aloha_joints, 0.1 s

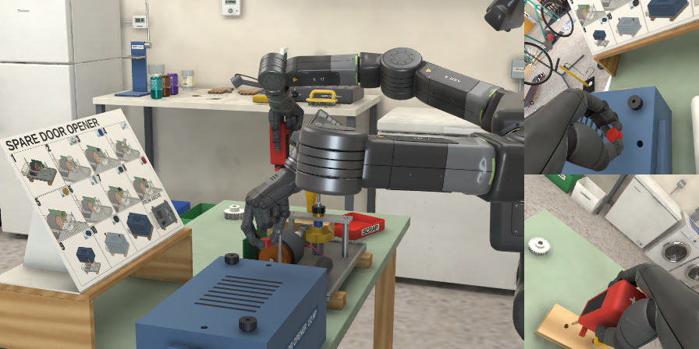R joints 111 23 -123 40 -96 95 -80, 633 -401 268, 0 0 -100, 0 -100 0, 36, tips 15 20 124, 24 71 125, 6 71 125, -10 42 56, -22 42 51. L joints 100 40 -96 117 61 -100 110, 468 177 198, 0 0 -100, -82 -58 0, 9, tips 15 -36 123, 24 -59 124, 5 -60 124, -10 -42 56, -22 -42 51. Torso joints 295. Base. Camera 12 1463 630, 33 -92 -22, -94 -34 0
[1.753, 0.703, -1.674, 2.048, 1.058, -1.746, 1.919, 0.09, 0.015, -0.036, 0.123, 0.024, -0.059, 0.124, 0.005, -0.060, 0.124, -0.010, -0.042, 0.056, -0.022, -0.042, 0.051, 1.939, 0.405, -2.144, 0.698, -1.683, 1.663, -1.393, 0.37, 0.015, 0.020, 0.124, 0.024, 0.071, 0.125, 0.006, 0.071, 0.125, -0.010, 0.042, 0.056, -0.022, 0.042, 0.051, 0.295, 0.000, 0.000, 0.000]

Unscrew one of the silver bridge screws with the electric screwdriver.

[1.723, 0.743, -1.727, 2.049, 1.017, -1.731, 1.975, 0.00, 0.019, -0.064, 0.109, 0.021, -0.046, 0.119, 0.005, -0.045, 0.117, -0.011, -0.043, 0.056, -0.021, -0.041, 0.051, 1.942, 0.404, -2.143, 0.696, -1.684, 1.665, -1.394, 0.22, 0.019, 0.055, 0.113, 0.022, 0.054, 0.120, 0.005, 0.054, 0.119, -0.010, 0.042, 0.057, -0.021, 0.042, 0.051, 0.296, 0.000, 0.000, 0.000]
